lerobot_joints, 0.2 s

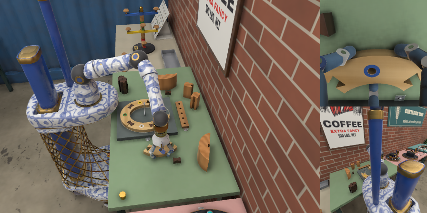R joints 7 68 -55 89 64 58 128, 446 -344 18, 0 0 -100, -86 50 0, 70, tips 0 -40 147, 40 22 147, -38 22 147. Torso joints 584. Base. Camera 355 -1145 1068, 8 74 -67, 99 -13 -2
{"j1.pos": 7.2, "j2.pos": 68.5, "j3.pos": -54.7, "j4.pos": 89.4, "j5.pos": 63.7, "j6.pos": 57.8, "j7.pos": 128.3, "grip.pos": 50, "thumb_x.pos": 0.0, "thumb_y.pos": -40.3, "thumb_z.pos": 146.6, "index_x.pos": 39.6, "index_y.pos": 22.1, "index_z.pos": 147.0, "middle_x.pos": -38.2, "middle_y.pos": 22.0, "middle_z.pos": 147.2, "t1.pos": 584.0, "forward.pos": 0.0, "left.pos": 0.0, "turn_left.pos": 0.0}

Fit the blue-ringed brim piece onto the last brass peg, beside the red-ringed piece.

{"j1.pos": 7.2, "j2.pos": 68.5, "j3.pos": -54.7, "j4.pos": 89.4, "j5.pos": 63.7, "j6.pos": 57.8, "j7.pos": 128.3, "grip.pos": 35, "thumb_x.pos": 0.0, "thumb_y.pos": -26.3, "thumb_z.pos": 142.6, "index_x.pos": 16.6, "index_y.pos": 10.1, "index_z.pos": 140.0, "middle_x.pos": -16.2, "middle_y.pos": 9.0, "middle_z.pos": 140.2, "t1.pos": 584.0, "forward.pos": 0.0, "left.pos": 0.0, "turn_left.pos": 0.0}
